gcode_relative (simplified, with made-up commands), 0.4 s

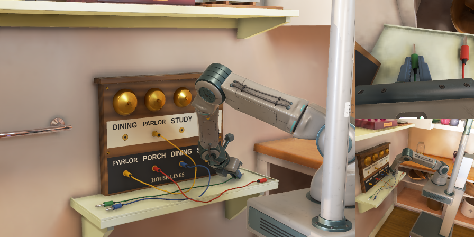R 651 -66 15, 32 -73 -60, -92 -40 -1, 13. Base. Camera -910 963 551, 88 -44 -17, -45 -89 0

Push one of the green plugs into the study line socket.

G91 G1 X-7.2 Y16.9 Z41.9 A0.0 B0.0 C12.0 S0.0
